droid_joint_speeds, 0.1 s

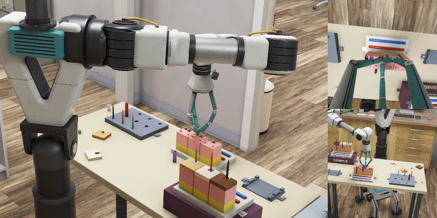R joints 83 81 -98 112 -97 77 2, 387 -369 111, 0 0 -100, -86 -52 0, 8, tips 0 -11 199, 10 5 199, -8 5 199. Torso joints 468. Base. Camera -1150 -524 902, 89 16 -42, 19 -98 3

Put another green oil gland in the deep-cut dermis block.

[-0.03, 0.00, -0.01, 0.00, -0.02, -0.04, 0.01, 1.00, 0.000, 0.000, 0.000, 0.000, 0.000, 0.000, 0.000, 0.000, 0.000, 0.000, 0.000, 0.000, 0.00]
